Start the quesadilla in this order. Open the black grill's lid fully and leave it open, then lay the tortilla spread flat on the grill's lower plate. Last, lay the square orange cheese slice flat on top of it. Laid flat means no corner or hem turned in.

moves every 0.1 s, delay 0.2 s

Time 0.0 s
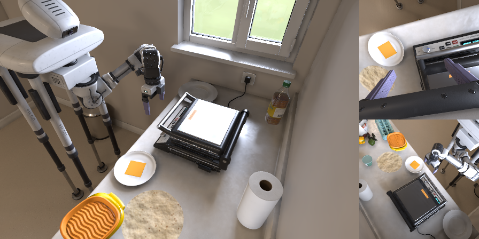C543 R475655439500600500545500589110e455632520

hold
R500501500
Re501498502
Re501494503
Re501492504
Re502493504
R500500500e502493503
R500499500e501494502
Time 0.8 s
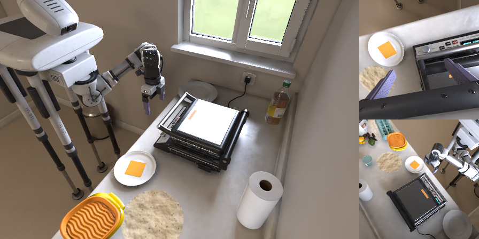C543 R475655439500600500545500589110e456630521

Re500497501
hold
hold
hold
R500503501497493499496
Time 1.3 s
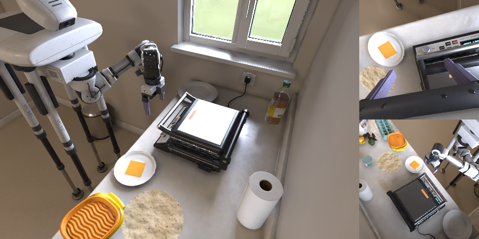C543 R475655439500600500545500589110e456627522

R500507502494486498488
R500510503491479497500
R500512504489474496481
R500513504487471496500
R501513505487470496490
R501513505487470496500
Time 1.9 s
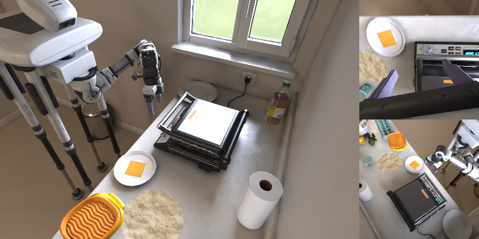C543 R475659440506599489518510598093e452630530

R501513505487470496492e477504525
R502512505487470496500
R502512506487470496492
R502513507487470496500
R502513507487470496493
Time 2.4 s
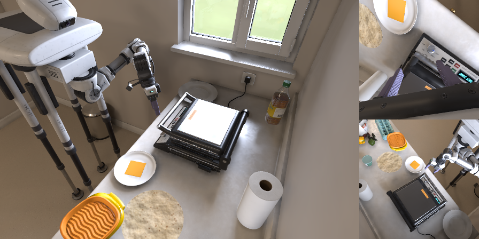C543 R475666443525593474466533588075e440633544

R501512507487471496500
R501511507488473497497
R501509505491479498500
R501506504494486498500
R500503502497493499500
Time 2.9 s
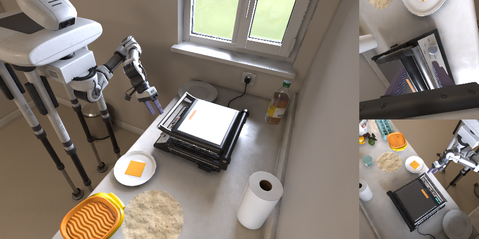C543 R476673446546584472432554550057e430633551

R500501501499497500500
hold
hold
R505507497500500500494
R510515495500500500487
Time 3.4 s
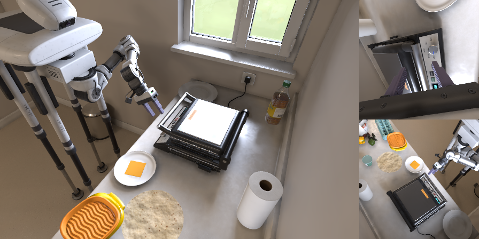C543 R476675447551582474427557537057e429632551

R514521494
R515523494500501500490
R514520494
R511516495
R506510498
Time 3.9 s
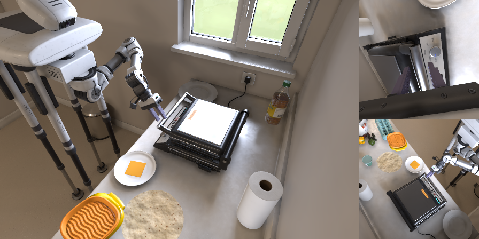C543 R481681445551582474427557537039e433635549

hold
R500500500
R500499500500500500482
hold
R500500500
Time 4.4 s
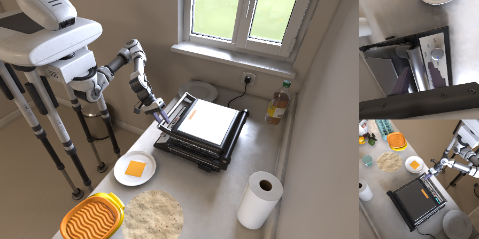C543 R485687444551582474427557537039e436637548

hold
hold
hold
R501498499500500499500
R502490499499500497500
R503480498497500494500
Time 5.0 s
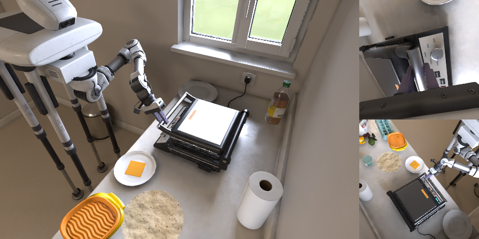C543 R485687444551582474427557537023e436637548

R506468497495500491500
R509460495494500489500
R513451493493500486500
R518444490492500485500
R523442488492500485500
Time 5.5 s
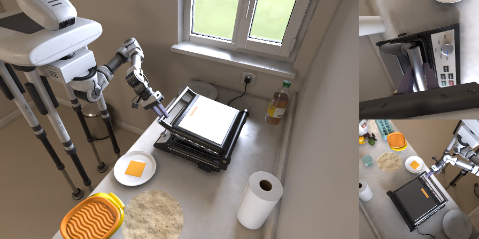C543 R486677443559575470433566534023e433635550

R528443486492500485500
R531446484493500486500
R534448483493500486500
R535450482494500487500
R537452481494500488500
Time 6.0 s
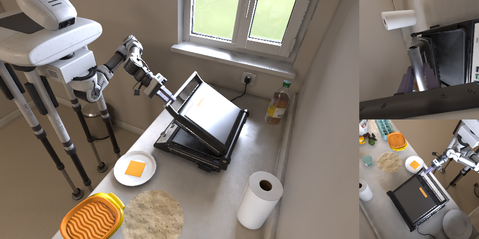C543 R497647438575554462452584524023e433631548

R539455480495500489500
R540458479496501491500e524498477
R542461478497501493500e530504472
R544465478497500495500e528500469
R546469477e524494467
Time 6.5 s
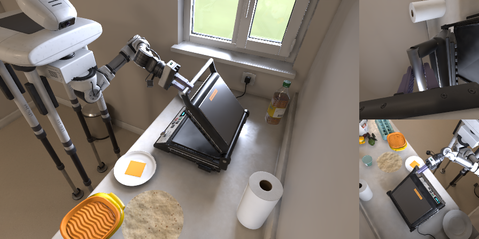C543 R514626429583538458466592517023e443627538

R547472476499500497500e527501463
R547477475499500497500e530509460
R548481475499500497500
R549485475
R549489474499500498500
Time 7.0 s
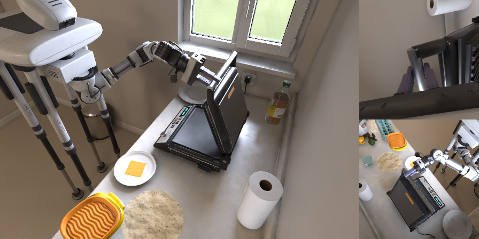C543 R540610416584533458471595514023e458628519

R549493474499500498500
R549497474499501498500
R549501474499501498500
R548505475
R541507478500500498500
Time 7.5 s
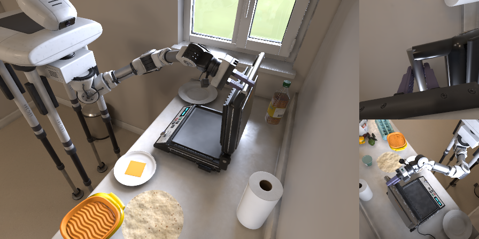C543 R567606402585530457473595513023e468628496

R533507482
R523506487
R516505491
R511504494
R509503494
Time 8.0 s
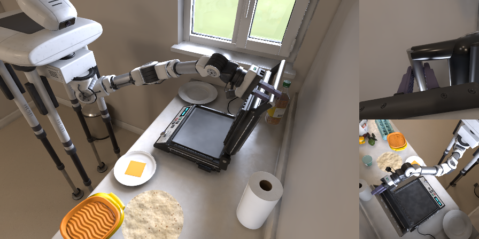C543 R585609393586529457474596513023e471630471

R509503494499500499500
R509503494
R508503495500501499500
R509504495
R507504496
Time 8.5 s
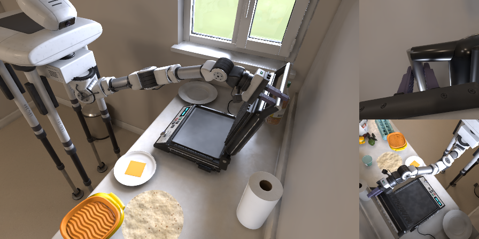C543 R590611391586528457475596512023e469631460

R504503497
hold
hold
R501501499500500500509
R500500500
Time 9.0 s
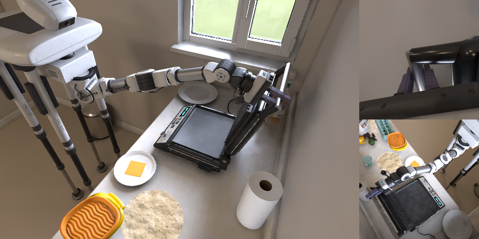C543 R592611390586527456476596512023e468630454

hold
hold
hold
R491495505
R481492511
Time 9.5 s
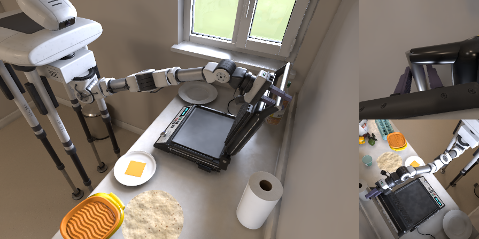C543 R592611390586527457476596512032e468630454

R469489519
R460486522
R454486522e497493560
R452489521500499501500
R456505510498494507500
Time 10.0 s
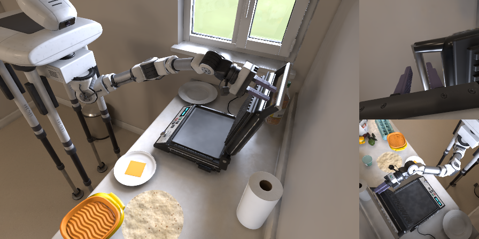C543 R580607396586527457476596512032e470629478

R460523497496487514500
R464537486495483518500e502500487
R468542482494482518503e507510476
R469544481494482518500e507511471
R469545480495482518500
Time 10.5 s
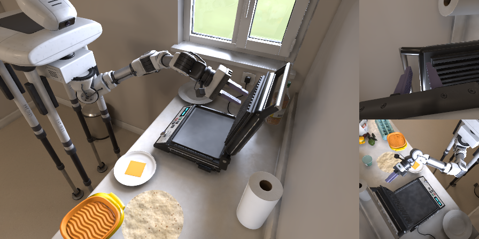C543 R556615397586542471456590500032e468626490

R468544480495482518500
R468543480494482518500
R468544480494483518500
R467544480495483518500
R467543480495482518500
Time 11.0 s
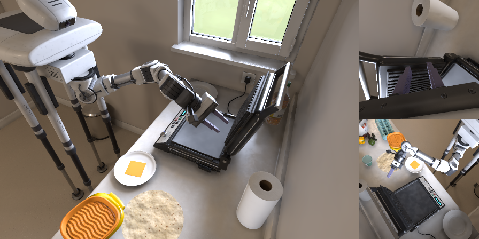C543 R540639387575566491434570473035e471631475

R467543479495482518503
R467543479494483518500
R467542479494483518500e497512474
R466541479494483518500e495503478
R466541478494483518500e495506480
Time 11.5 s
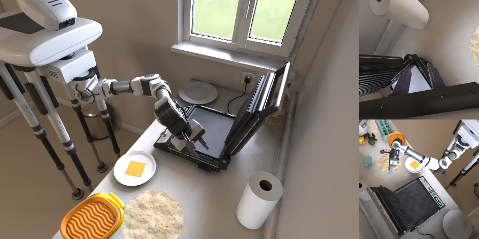C543 R522662375550587503429543444038e471639458

R466541478494482518500e496510480
R467542478495482518500e496516482
R467539478495483517500
R469537479495485516500
R476529483495488513500
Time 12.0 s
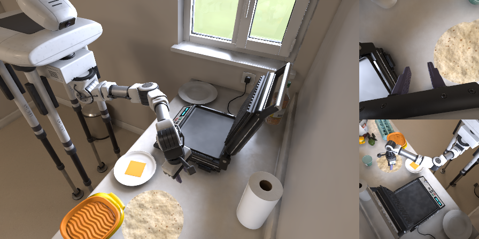C543 R505684364518598505442514420038e469644447

R484520489497491509500
R491510494
R497503498499499501500
R500500500
hold
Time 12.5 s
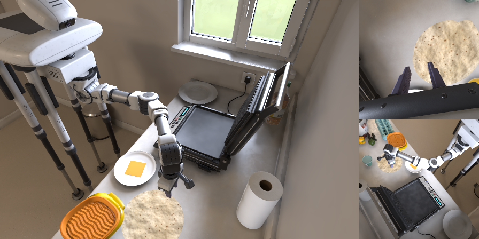C543 R495695357500600501455501411038e469653442

R500501500
R497509502
R493520505
R488533508
R486541509
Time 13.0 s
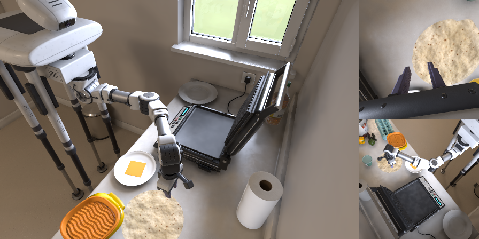C543 R494697358500600500455500411038e469654443

R485541509
R488536507
R492526505
R495517503
R498512501
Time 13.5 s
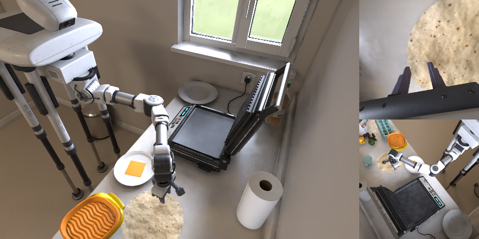C543 R488715361501600500455500411038e472664450

R500510500
R501507500
hold
hold
R500507500501500500490
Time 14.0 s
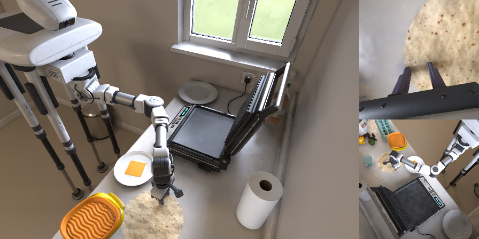C543 R487720362500600499455500411038e472667451

R500507500501500500490
R501507500501500500490
hold
R500507501501500500490
R500507501501500500490
R501507501501500500490
R501507501501500500490
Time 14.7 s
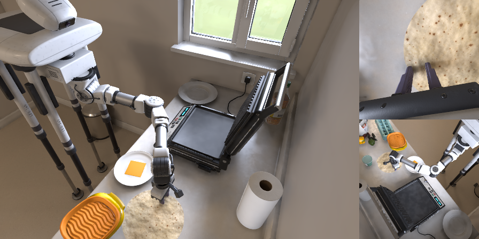C543 R487720362500600499455500411028e472667451

R501507501501500500490
R501507501501500500496
hold
hold
R501503501
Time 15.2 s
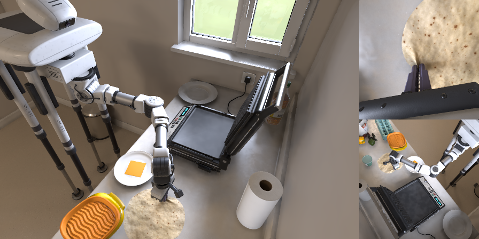C543 R487720362500600500455500411004e472667451

R501496501
R500486500
R500474500
R500471500
R500476500
R500485499
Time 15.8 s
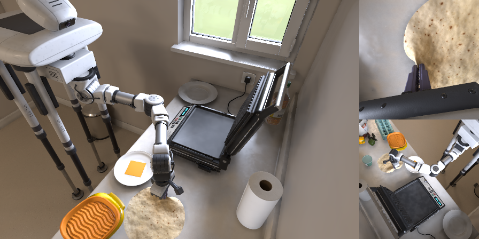C543 R487713362500600500455500411004e472664451

hold
hold
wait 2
R501488502
R502475503e500490501
R504461505e500483500
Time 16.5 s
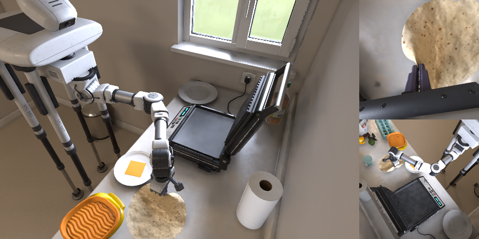C543 R487708362500600500455500411004e472660451

R505453506e498472503
R505448507e496459504
R505446507e493455503
R505444507e492460500
R505447508e491468500
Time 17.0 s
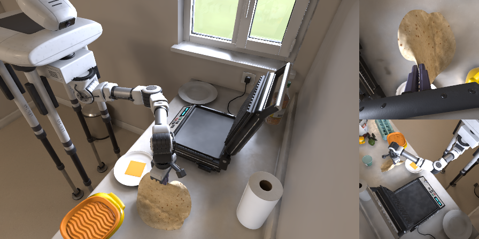C543 R489688365500600500455500411003e472648452

R510453513e493475503
R516459521
R524473532
R529486540
R532494544
